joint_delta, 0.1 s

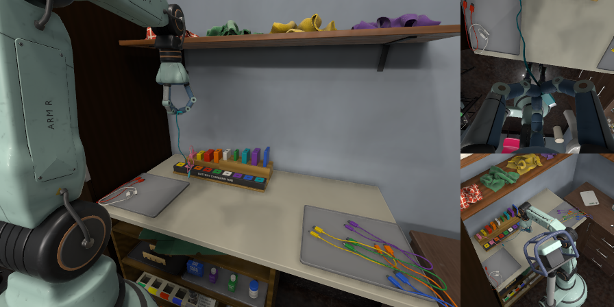R joints -7 -1 94 -1 82 116, 397 45 405, -1 0 -100, -34 -94 0, 4, tips 0 -2 132, 13 7 132, -11 6 131. Torso joints 309. Base. Camera -144 -360 551, 85 35 -40, 38 -93 0

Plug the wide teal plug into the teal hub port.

R507492472501540493497t500503498i495497497m503499498 B500500500
